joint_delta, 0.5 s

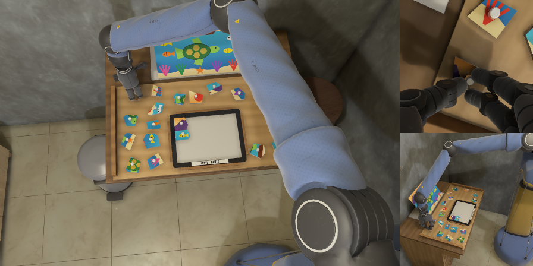R joints 33 81 -63 71 -59 2 -29, 501 -914 45, 1 0 -100, -29 96 0, 0, tips 0 -10 177, 15 16 179, -15 8 177. Torso joints 913. Base. Camera 322 -210 1348, -5 -35 -94, -99 14 0

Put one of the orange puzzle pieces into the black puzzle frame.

R463584478647552499362500t500505498i500496498m500500499 B500500500
